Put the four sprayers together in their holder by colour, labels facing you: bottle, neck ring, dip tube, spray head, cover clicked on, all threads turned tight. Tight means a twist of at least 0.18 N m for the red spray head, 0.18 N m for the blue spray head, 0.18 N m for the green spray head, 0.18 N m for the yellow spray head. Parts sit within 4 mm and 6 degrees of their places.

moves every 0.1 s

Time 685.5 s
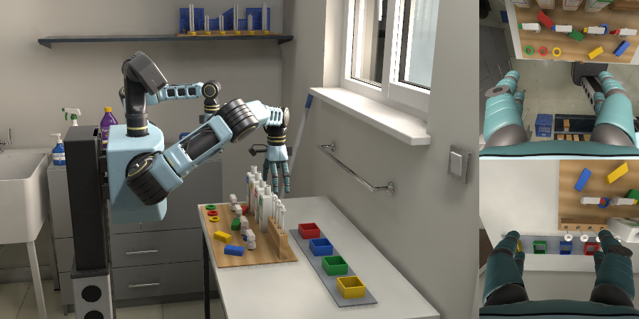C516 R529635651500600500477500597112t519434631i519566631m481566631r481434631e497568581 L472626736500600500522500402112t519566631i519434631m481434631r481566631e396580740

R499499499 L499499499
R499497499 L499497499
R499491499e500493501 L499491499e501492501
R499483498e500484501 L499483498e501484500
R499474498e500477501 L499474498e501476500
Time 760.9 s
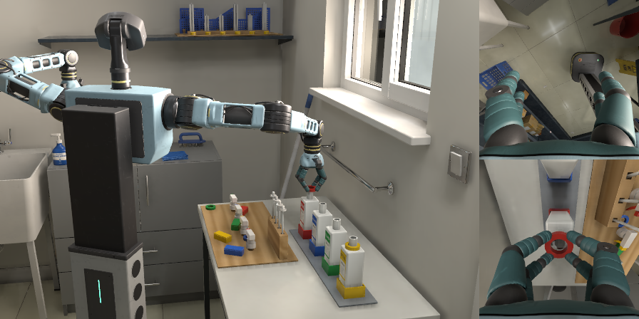C516 R564657703500600500402500480020t519482630i519518630m481517629r481484629e527579640 L327599770500600500595500470112t519566631i519434631m481434631r481566631e285553707

R499500500i503482492m503486494r503515494
R499503500i503482492m503486494r503515494
R499505499i503482492m503486494r503515494
R499506499i503482493m503486495r503515494
R499497499i503482493m503486495r503515494
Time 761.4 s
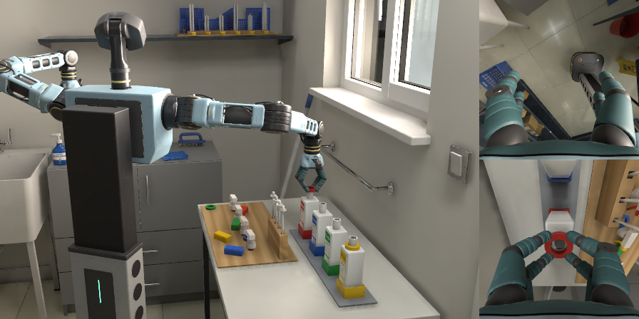C516 R564658704500600500402500480020t519482630i519518629m481516629r481483630e527579641 L327599770500600500595500470112t519566631i519434631m481434631r481566631e285553707

R500497499i503483494m503486495r503516494
Ri503483493m503486495r503516494
Ri503482493m503486495r503516494
Ri503482493m503486495r503515494
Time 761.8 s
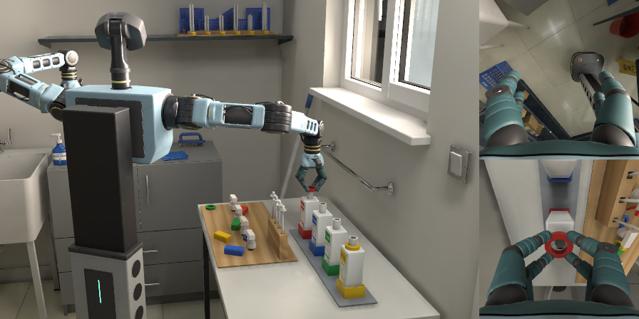C516 R565657704500600500402500480020t519482630i519518630m481517629r481484630e527579641 L327599770500600500595500470112t519566631i519434631m481434631r481566631e285553707

Rt498511496i503482493m503486495r503515494
Ri503482493m503486495r503515494
R499498499i503482493m503486495r503515494
R499497499i503482493m503486494r503515494
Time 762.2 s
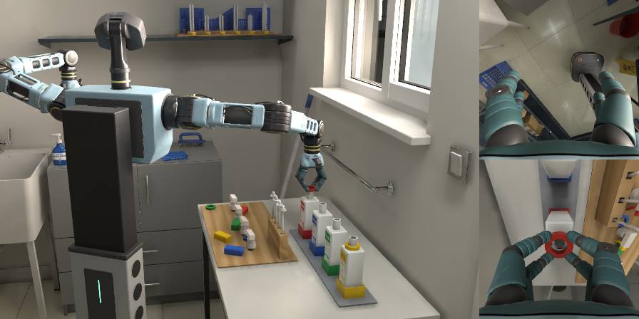C516 R564657703500600500402500480020t519482630i519518630m481517630r481484630e527579640 L327599770500600500595500470112t519566631i519434631m481434631r481566631e285553707

R499496499i503482493m503486494r503515494
R499496499i503482493m503486494r503515494
Ri503482493m503486495r503515494
Ri503482493m503486495r503515494
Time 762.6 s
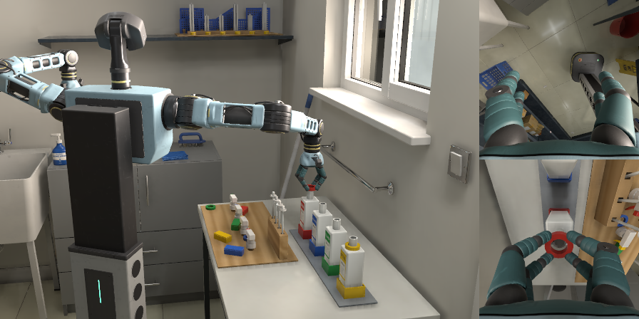C516 R564656703500600500402500480020t519482630i519518630m481517629r481484630e527579640 L327599770500600500595500470112t519566631i519434631m481434631r481566631e285553707

R500498499i503482493m503486495r503515494
R500500499i503482493m503486495r503515494
Ri503482493m503486494r503515494
Ri503482493m503486494r503515494
Ri503482493m503486494r503515494
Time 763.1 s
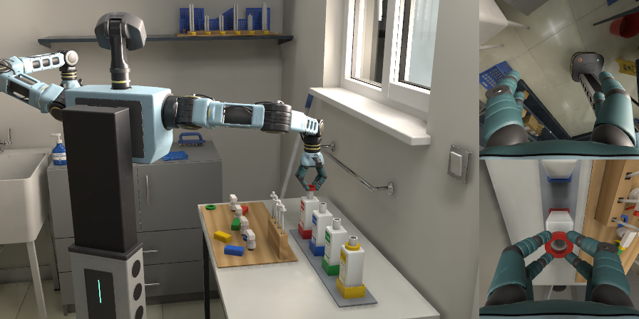C516 R564656703500600500402500480020t519482630i519518630m481517630r481484630e527579640 L327599770500600500595500470112t519566631i519434631m481434631r481566631e285553707

Ri503482493m503486495r503515494
Ri503482493m503486495r503515494
Ri503482493m503486495r503515494
R498499500i503482493m503486495r503515494
Ri503482493m504486495r503515494
Ri503482492m504486494r504515493
Ri504482493m504486494r504515494
Ri504482493m504486494r504515494
Ri504482493m504486495r504515494
Ri504482493m504486495r504515494
R499500499i504482493m504486495r504515494
R499500499500501500500i504482493m504486494r504515494
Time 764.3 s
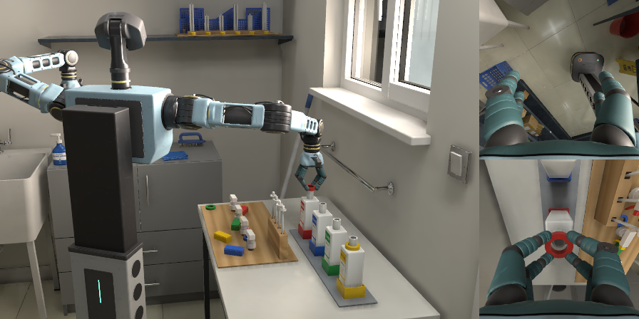C516 R564656704500600500402500480020t519482630i519518630m481517630r481484630e527579640 L327599770500600500595500470112t519566631i519434631m481434631r481566631e285553707

Ri504482493m504486494r504515494
R499501499i504482493m504486494r504515494
R499502499i504482493m504486495r504515494
R499504499i504482493m504486495r504515494
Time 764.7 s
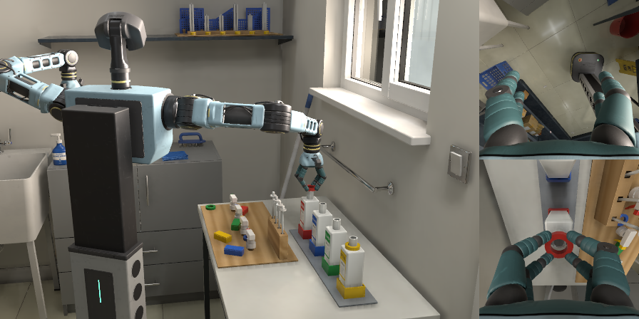C516 R564656704500600500402500481020t519482630i519518630m481517629r481484630e527579640 L327599770500600500595500470112t519566631i519434631m481434631r481566631e285553707

R499505499i504482493m504486495r504515494
R499506499i504482493m504486495r504515494
R499506499i504482493m504486495r504515494
R499506499i504482493m504486495r504515494
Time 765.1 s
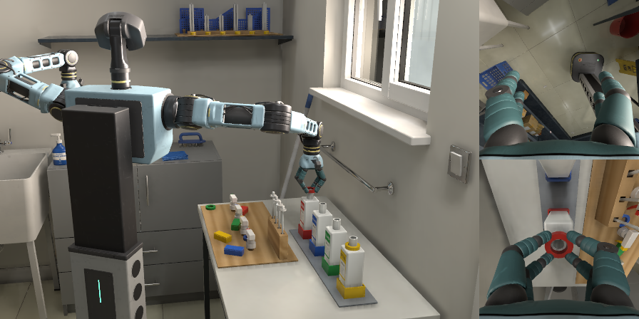C516 R564659704500600500402500481020t519482630i519518630m481517630r481484630e527580641 L327599770500600500595500470112t519566631i519434631m481434631r481566631e285553707

R499506499i504482493m504486494r504515494
R499506499i504482493m504486494r504515494
R500505499i504482493m504486494r504515494
R500505499i504482493m504486495r504515494
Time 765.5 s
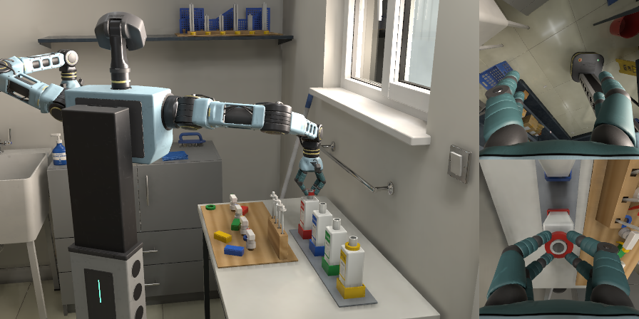C516 R564661704500600500402500481020t519482630i519518630m481517629r481484630e527580641 L327599770500600500595500470112t519566631i519434631m481434631r481566631e285553707

R500505499i504482493m504486495r504515494
R499506499i504482493m504486495r504515494
R499506499i504482493m504486495r504515494
R499506499i504482493m504486495r504515494
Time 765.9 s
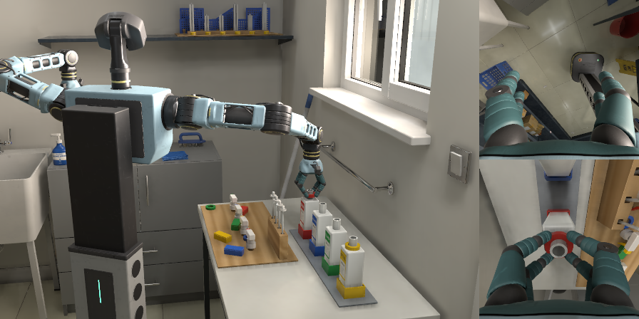C516 R564663703500600500402500481020t519482630i519518630m481517630r481484630e527580642 L327599770500600500595500470112t519566631i519434631m481434631r481566631e285553707

R499506499i504482493m504486495r504515494
R499505499t499511496i503483493m503486495r503514494
R499504499t499505498i502492497m502493497r502507497
Rt500499500i500501500m500501500r500499500
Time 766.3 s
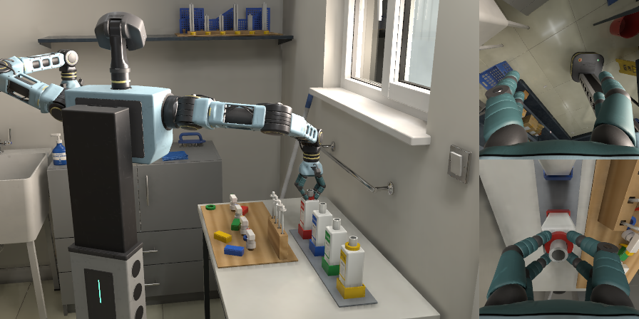C516 R564665703500600500402500481020t519482630i519519630m481517630r481484630e527581643 L327599770500600500595500470112t519566631i519434631m481434631r481566631e285553707

Rt500497500i500502500m500503500r500498500
Rt500496500i500504500m500504500r500496500
Rt500496500m500504500r500496500
Rr500497500
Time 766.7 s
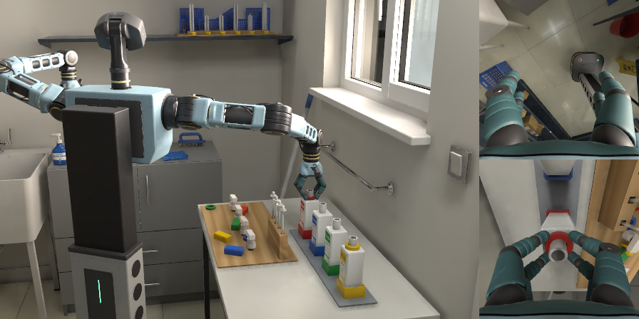C516 R564665703500600500402500481028t519478630i519522630m481521630r481480630e527581643 L327599770500600500595500470112t519566631i519434631m481434631r481566631e285553707

Ri500502500
Ri500502500r500498500
hold
hold
R500489500
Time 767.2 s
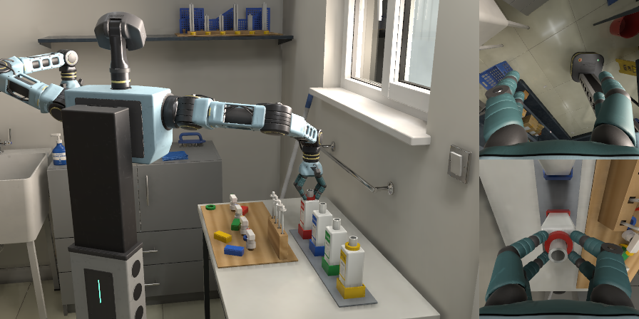C516 R564665703500600500402500481031t519477630i519524630m481522630r481478630e527581643 L327599770500600500595500470112t519566631i519434631m481434631r481566631e285553707

R499477500t499499500i500499500
R494461503t499499501m500501501r500499501
R487452507t500494501i500505501m500506501r500494501
R474455516m500507501r500493501
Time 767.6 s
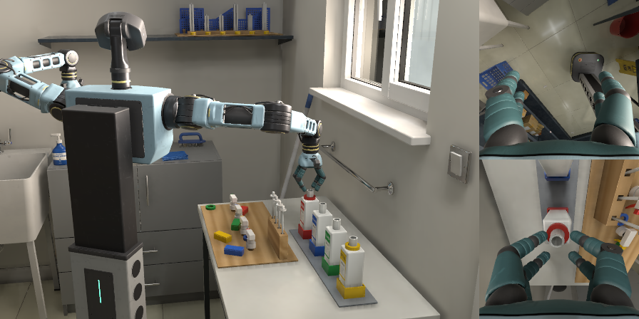C516 R562655705500600500402500481033t518475630i519524630m481524630r481477630e527579640 L327599770500600500595500470112t519566631i519434631m481434631r481566631e285553707

R462466524500500500500
R450483534t500498500
R442498540i500502500
R438510542m500501500r500499500
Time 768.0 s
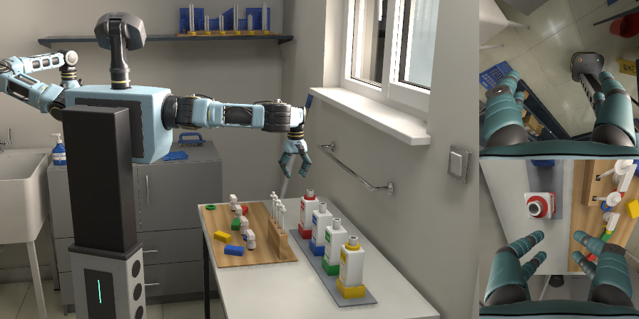C516 R548647715501600500402501481042t519471631i519529631m481529631r481471631e527579642 L327599770500600500595500470112t519566631i519434631m481434631r481566631e285553707

R436518542
R436522541
R436523541e501514543
R437524541
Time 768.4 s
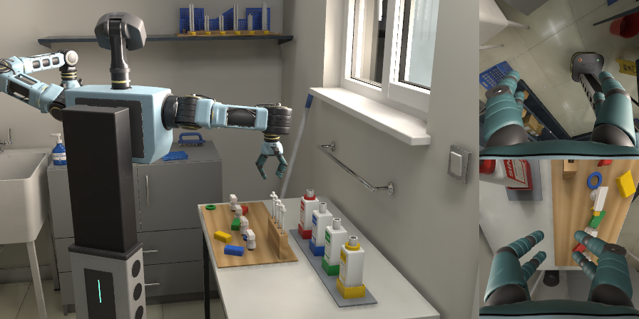C516 R527654730501600499402500481043t519471631i519530631m481529631r481471631e529584655 L327599770500600500595500470112t519566631i519434631m481434631r481566631e285553707

R438523542
R438524542
R437524541
R437525541
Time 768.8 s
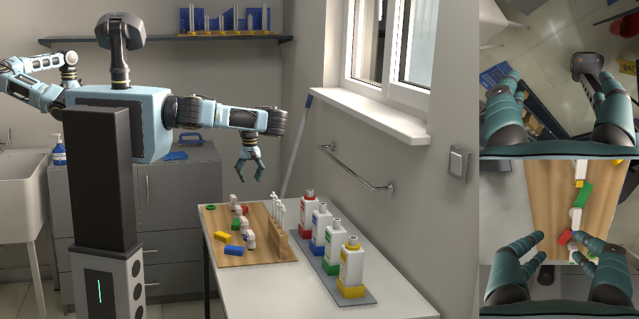C516 R506662745500600499402500481043t519471631i519530631m481529631r481471631e526590673 L327599770500600500595500470112t519566631i519434631m481434631r481566631e285553707

R438526540
R440529540
R441532539
R443538538
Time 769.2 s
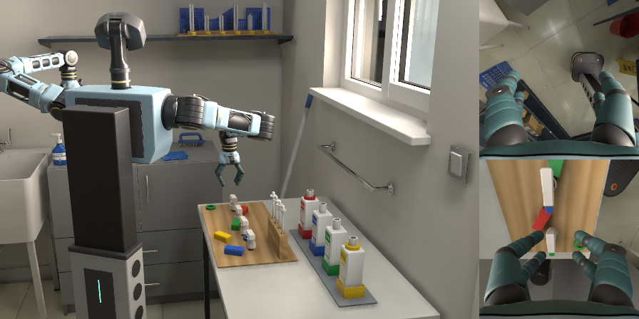C516 R485672759500600499402500481043t519471631i519530631m481529631r481471631e516598692 L327599770500600500595500470112t519566631i519434631m481434631r481566631e285553706

R447542535
R455543529
R465539522
R479528513
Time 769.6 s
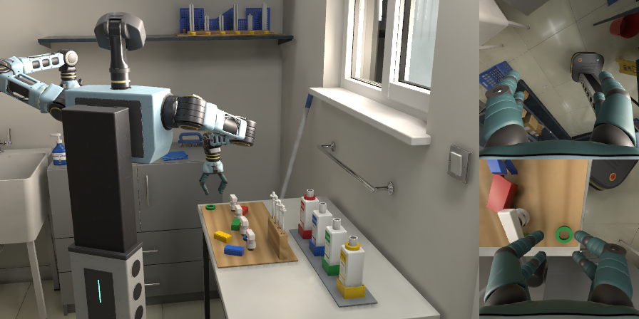C516 R469686771500600499402500481043t519471631i519530631m481529631r481471631e500606705 L326599771500600500595500470112t519566631i519434631m481434631r481566631e285553706

R490517507
hold
R501503500
hold
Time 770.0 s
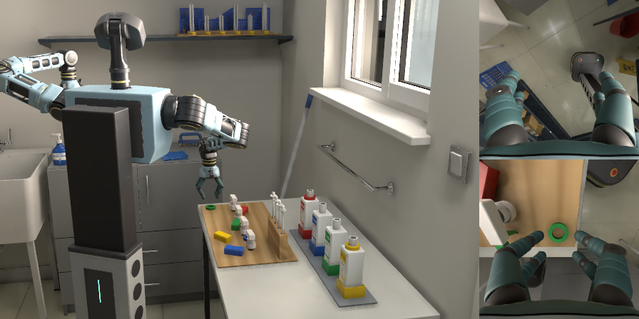C516 R466690773500600500402500481043t519471631i519530631m481529631r481471631e496608707 L327599770500600500595500470112t519566631i519434631m481434631r481566631e285553706

hold
hold
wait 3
R502500498
hold
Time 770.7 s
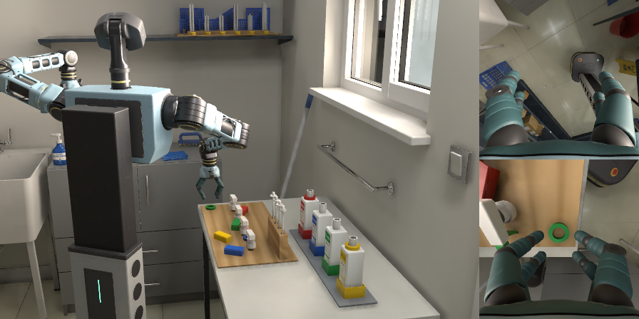C516 R466690773500600500402500481043t519471631i519530631m481529631r481471631e496608707 L327599770500600500595500470112t519566631i519434631m481434631r481566631e285553706

hold
R501499499
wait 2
R501507499
R500516499
R500525498
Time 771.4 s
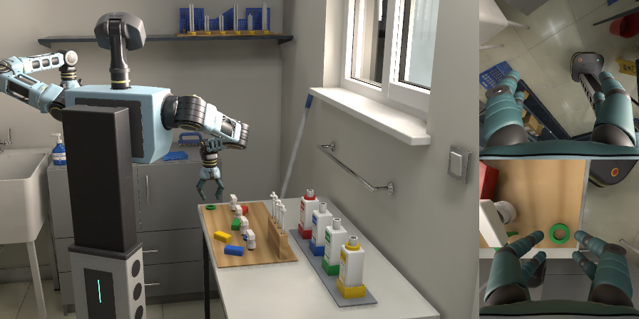C516 R466692773500600500402500481043t519471631i519530631m481529631r481471631e495609707 L327599770500600500595500470112t519566631i519434631m481434631r481566631e285553706

R500528499
R501526498
R501520499
R500512498
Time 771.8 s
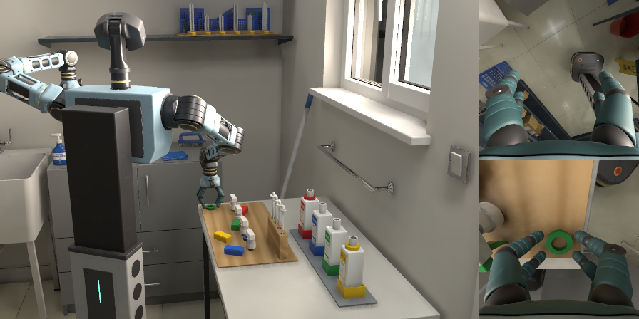C516 R466701773500600500402500481043t519471631i519530631m481529631r481471631e490613708 L326599770500600500595500470112t519566631i519434631m481434631r481566631e285553706

hold
hold
Rt500505500i500495500m500495500r500505500
R501500499t500511500i500489500m500489500r500511500
